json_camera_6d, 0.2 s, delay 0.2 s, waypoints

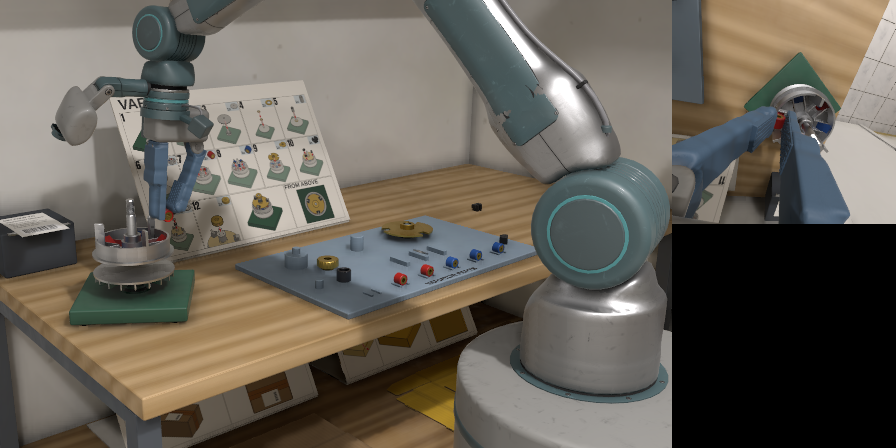R -253 -20 1194, -9 97 21, -79 6 -61, 11. Base. Camera 460, 1 -96 -28
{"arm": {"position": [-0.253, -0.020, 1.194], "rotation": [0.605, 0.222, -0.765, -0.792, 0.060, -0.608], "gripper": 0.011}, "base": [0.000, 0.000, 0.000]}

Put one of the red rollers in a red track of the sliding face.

{"arm": {"position": [-0.269, -0.004, 1.199], "rotation": [0.600, 0.230, -0.766, -0.794, 0.057, -0.605], "gripper": 0.009}, "base": [0.000, 0.000, 0.000]}
